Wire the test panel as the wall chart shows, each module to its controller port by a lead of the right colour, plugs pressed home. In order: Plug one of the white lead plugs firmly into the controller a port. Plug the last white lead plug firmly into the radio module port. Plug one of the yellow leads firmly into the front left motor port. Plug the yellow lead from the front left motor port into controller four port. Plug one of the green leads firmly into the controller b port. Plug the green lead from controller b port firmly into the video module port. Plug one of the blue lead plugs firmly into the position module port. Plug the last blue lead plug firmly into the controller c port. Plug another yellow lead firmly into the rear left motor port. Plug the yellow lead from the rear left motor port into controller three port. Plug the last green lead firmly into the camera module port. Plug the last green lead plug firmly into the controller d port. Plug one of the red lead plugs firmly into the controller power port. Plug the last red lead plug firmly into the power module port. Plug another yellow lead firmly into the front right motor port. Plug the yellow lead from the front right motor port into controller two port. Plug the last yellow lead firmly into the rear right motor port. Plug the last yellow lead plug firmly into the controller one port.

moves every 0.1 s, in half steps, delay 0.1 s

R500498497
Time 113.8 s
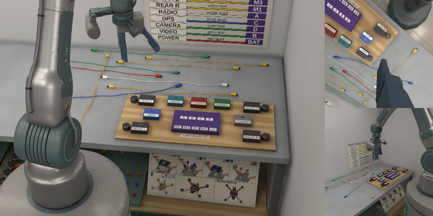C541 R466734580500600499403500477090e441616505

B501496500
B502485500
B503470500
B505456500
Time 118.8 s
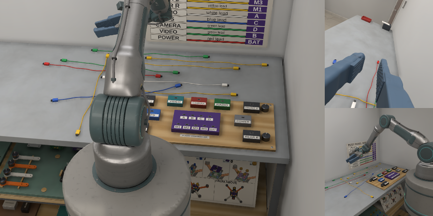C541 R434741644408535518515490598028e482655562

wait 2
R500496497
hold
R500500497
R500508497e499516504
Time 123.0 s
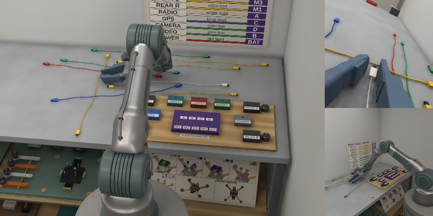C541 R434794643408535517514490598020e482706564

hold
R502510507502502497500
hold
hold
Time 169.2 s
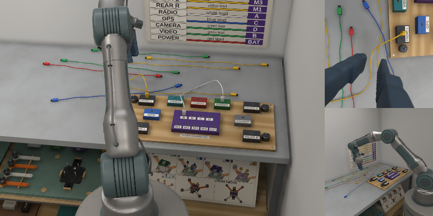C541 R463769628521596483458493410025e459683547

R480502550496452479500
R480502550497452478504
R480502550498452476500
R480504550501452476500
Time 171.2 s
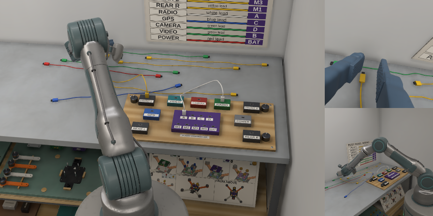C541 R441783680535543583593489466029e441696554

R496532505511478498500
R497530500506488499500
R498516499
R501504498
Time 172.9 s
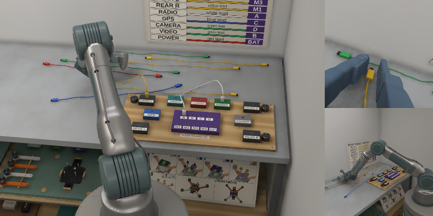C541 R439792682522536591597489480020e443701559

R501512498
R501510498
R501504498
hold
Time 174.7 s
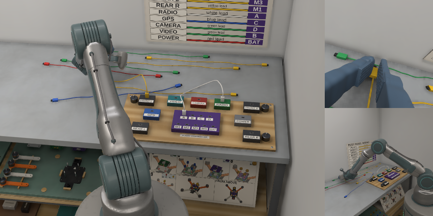C541 R441788679529539587596490473010e442697556

R541456439477538510500
R548460433478540513500
R550462430478542513500
R553466427478544516500
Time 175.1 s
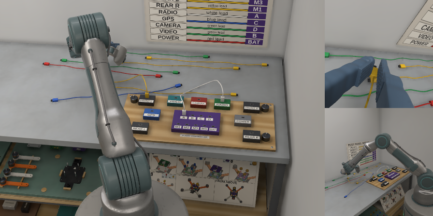C541 R450779667547554570586491450010e443687548

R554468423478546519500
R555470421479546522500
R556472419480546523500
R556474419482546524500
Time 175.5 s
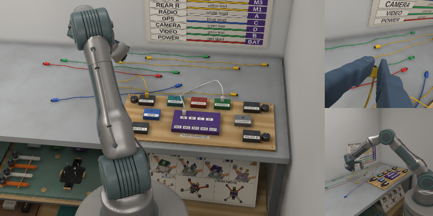C541 R461773651557570544567492426010e447681542

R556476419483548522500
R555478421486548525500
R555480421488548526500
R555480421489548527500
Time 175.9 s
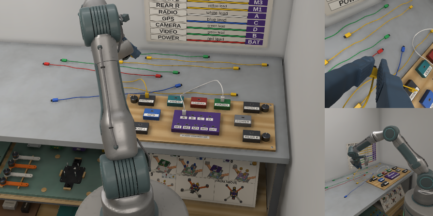C541 R472768634553583516540492409010e454676538

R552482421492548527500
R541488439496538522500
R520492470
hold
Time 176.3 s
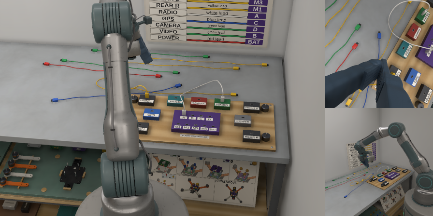C541 R483765619538592497511493401000e463670532

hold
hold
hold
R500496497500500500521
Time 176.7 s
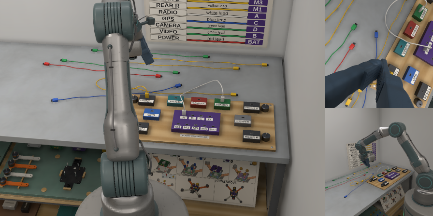C541 R483765618537593496509492401000e464670532

R500494497
hold
hold
hold
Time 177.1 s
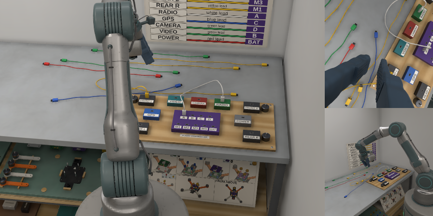C541 R483764618537593496509492401021e464670532

hold
hold
R497498498
hold
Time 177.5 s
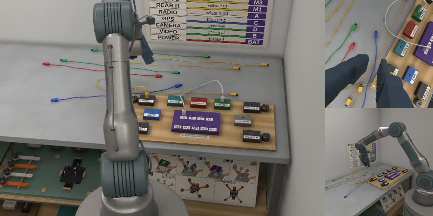C541 R483764618537593496509492401021e464670532

hold
hold
R500492497
R500488497
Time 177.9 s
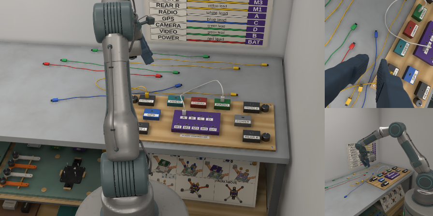C541 R483764618537593496509492401021e463670532

hold
hold
hold
R493480500
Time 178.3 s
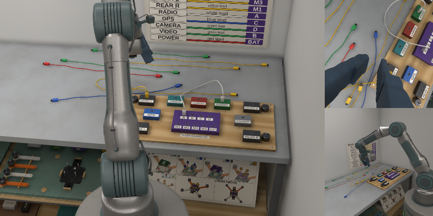C541 R483763618537593496509492401021e463670532

R484468498501498498505
R466484495502496484500
R452514494503496467508
R445536496503496457500
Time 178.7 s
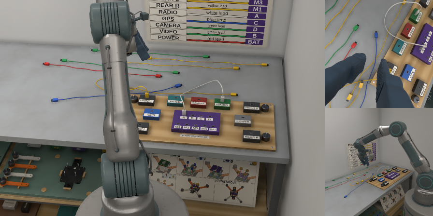C541 R478760618544590497510492401029e461669531

R449546494503496452500
R454550495505494451500
R458552496505494451500
R462556497503494452500
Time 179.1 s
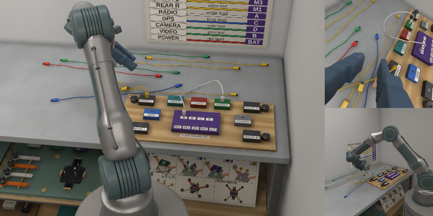C541 R467771618573569502511491401029e448676537

R467556497502494454500
R475556496503494460500
R484552498503496467500
R494544498503498480500
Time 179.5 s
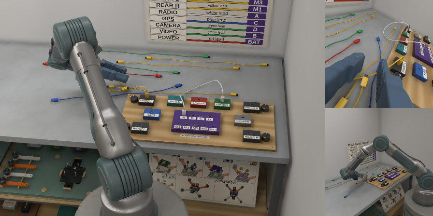C541 R461783617591542507512490401029e433691547

R500534497502498491500
R502516497
hold
hold
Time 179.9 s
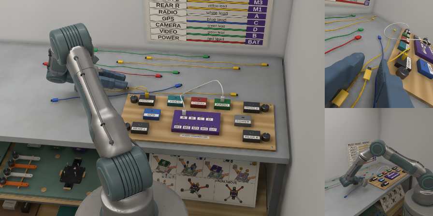C541 R460789617593535508512490401029e429699551

hold
hold
R503498500
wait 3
R503502502500500500496
R504506505498502499491
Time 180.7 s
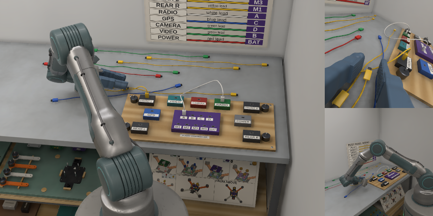C541 R460789617593535508512490401029e429699552

R504506505500502497500
R504506505
R502508504
R502512501
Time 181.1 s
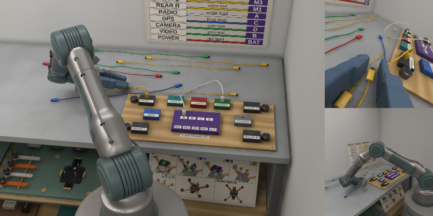C541 R461791619594534507511489401020e429701553

R501512498
R501508498
hold
hold
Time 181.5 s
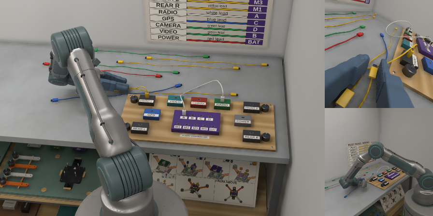C541 R461794619594534507511490401020e429703554

R500498497500500500480
hold
hold
hold
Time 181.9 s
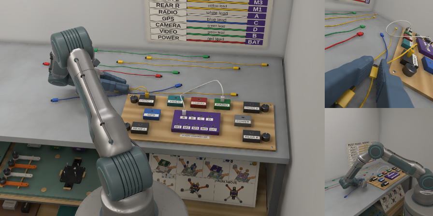C541 R461794619594534507511490401011e428703554

hold
hold
R501478498499502502500
R499458492499504504500
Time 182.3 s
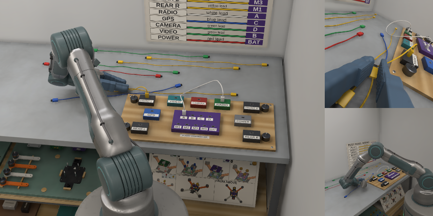C541 R461794619594534507511490401011e428703554

R489450472500512513500
R475456451500520517500
R464476435500526520500
R460502427500528520500
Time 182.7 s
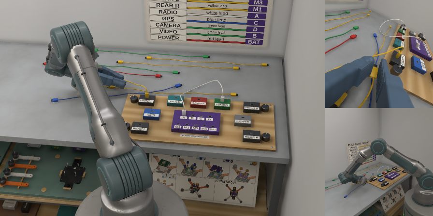C541 R458785614591541499504490401011e430695549

R467528437499524514500
R478542453498520509500
R489546474499512504500
R496536489500506503500
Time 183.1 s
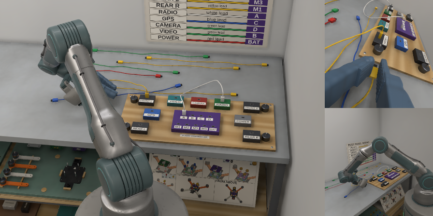C541 R451789601585551484488489401011e429694548

R501520496
hold
R501498498500500500500
hold
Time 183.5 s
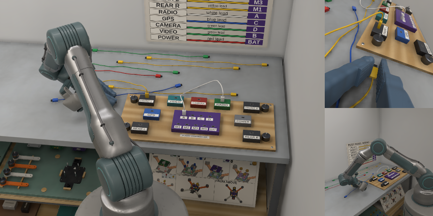C541 R450795600584551482486489402011e428697549

R501498498500500500510
R504498498500500500509
hold
R501498498
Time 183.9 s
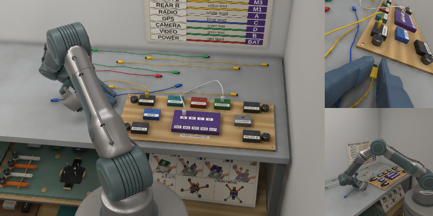C541 R450795600584551482486489402017e428697549

R501498498500500500505
R500496497
R501494496501500498509
R499486494500498490500
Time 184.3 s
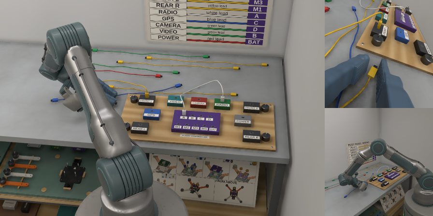C541 R450795600584551482485489402020e428697549

R498480493496498482500
R495480494497498478500
R496484495497498478500
R498490496498498486500
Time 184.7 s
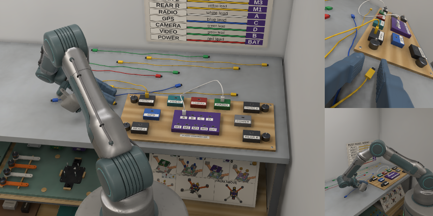C541 R449791599589541482486489402029e425699550

hold
hold
R504498498
hold
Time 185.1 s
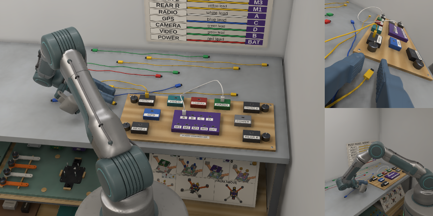C541 R449790598592536483486490402029e423701550

hold
R503500500500514500497
R503502500500526500494
R504504501500532500500
R501502498500532500496
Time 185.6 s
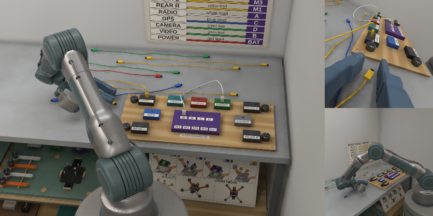C541 R449791599590535474477489403025e424704553

R501502498500532500500
R503504500500530500500
R503508500500518500500
R502512497
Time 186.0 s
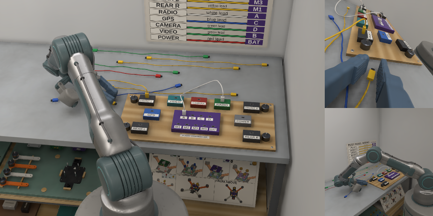C541 R449792599581536454455489412021e428712559

R501512496
R501510498500500500500
hold
R501506498500500500480
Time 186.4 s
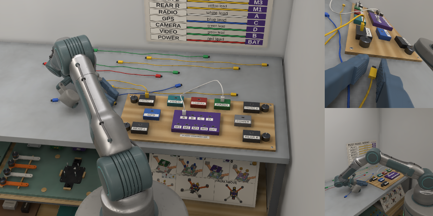C541 R449794599580535452452490413020e428714560

hold
hold
R501506498
hold
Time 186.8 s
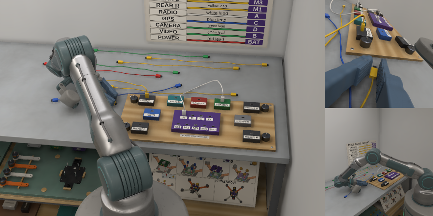C541 R449794599581535452452491413011e428715561

hold
hold
hold
R508480496500502503500
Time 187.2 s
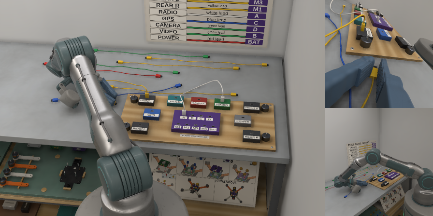C541 R449794599581534452452490413010e428715561

R520456497502504504500
R539430495507506508500
R554420491509510512500
R567412488511514516500
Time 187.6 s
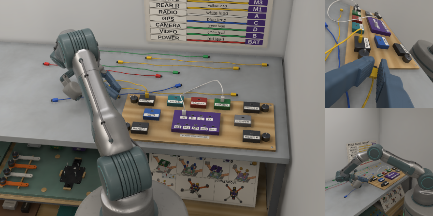C541 R455784598577539450449491414010e432707559

R574410486513516520500
R576412480517518523500
R575416474521522526500
R576420470522524527500
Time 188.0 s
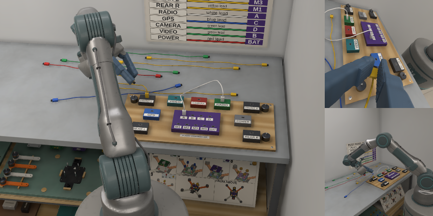C541 R470766595563556446440491420010e447688549

R575426467527524528500
R574434466529526527500
R572442462531526529500
R570452460532528527500
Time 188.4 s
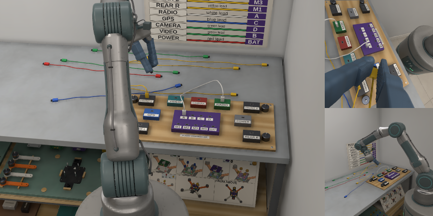C541 R486752588538578450428492431010e463671533

R567458458533528525500
R564466458536530525500
R564472458539530522500
R563482457540530520500
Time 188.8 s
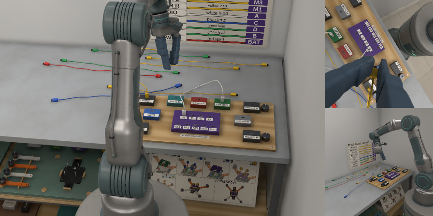C541 R501744579512594468416492447010e473660513

R561492456540530517500
R561504456539532515500
R559516455540534513500
R557536455540534510500
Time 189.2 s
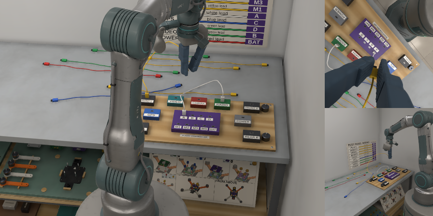C541 R515744570494600496406493466010e476655494

R557556455535534507500
R550580457522532501500
R541598463510530500500
R527608475501524498500
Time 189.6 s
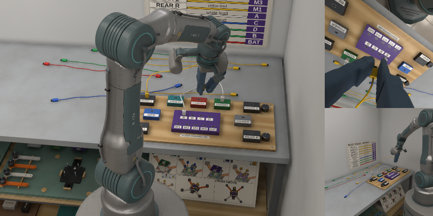C541 R526758561491598520401494489010e475654484

R515608484500518497500
R503596490500510497500
R495578494501506498500
R492558497
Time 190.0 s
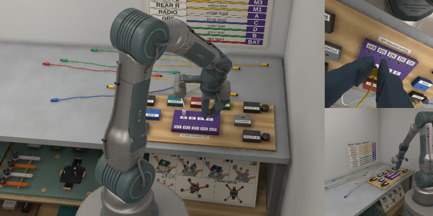C541 R529780558495598521400494501010e482655491

R491540498500500500500
R494520498
hold
hold
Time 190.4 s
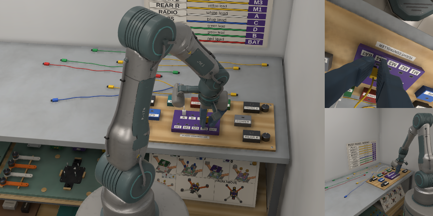C541 R528788558495598521400494501010e486657496

hold
R498498499
hold
R496498499
hold
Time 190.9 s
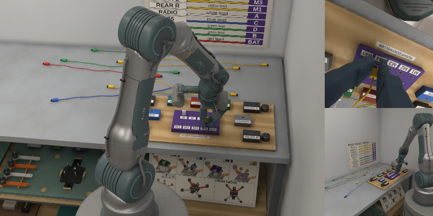C541 R528788558495598521400494501010e486657496

R497498498
hold
hold
R496502499498500499500
R493508500497500500500
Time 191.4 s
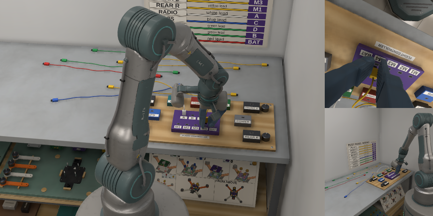C541 R528788558495598521400494501010e486657496

R493510500
R496508499
R497506498
R497506498
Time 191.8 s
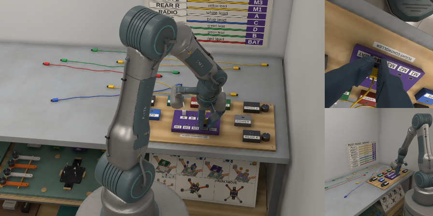C541 R526790559494598520400494501010e487657498

hold
R495504496497500500500
R498502496
hold
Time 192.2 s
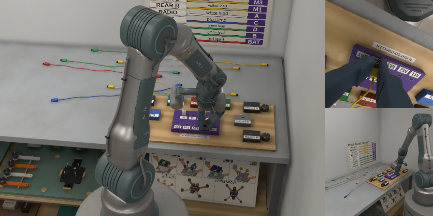C541 R526791559495598520400495501010e487657498

R498504496496500502500
R498504496492500501500
hold
hold
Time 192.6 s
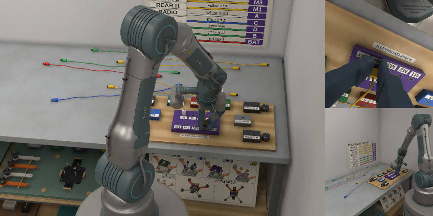C541 R526791559494598517400494501010e488658499

hold
R498504496499494502500
R497506498497492500500
R497506498497504500500
